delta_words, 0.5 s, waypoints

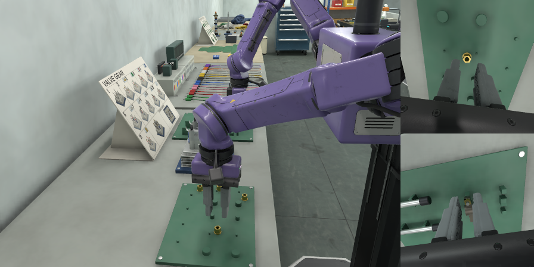R 135 445 1200, 0 100 1, -14 1 -99, 20. L 24 432 599, 0 100 0, -97 0 24, 24. Base. Camera 496, -1 39 92, 100 3 0

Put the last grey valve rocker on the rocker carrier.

R down 18 tipaway 0 L right 0 tipaway 0 B500500500
